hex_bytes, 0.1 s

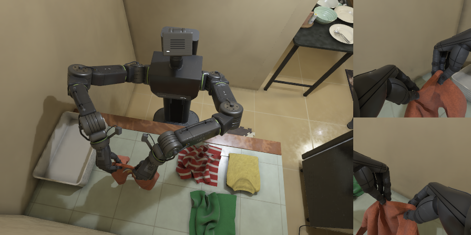R -206 759 180, 39 92 -6, -14 0 -99, 2, tips 13 29 106, 18 43 106, 1 43 106, -11 39 103, -23 40 92. L -141 768 169, -52 84 18, 32 -1 95, 0, tips 13 -34 105, 19 -44 106, 3 -43 106, -11 -38 103, -24 -40 91. Base. Camera 1909, 2 89 46, 100 -2 0

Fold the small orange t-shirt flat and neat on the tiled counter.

7C4866832800800800FFF8008008008008008008008008008008008008008008007E778E843800800800FE5800800800800800800800800800800800800800800800800800800
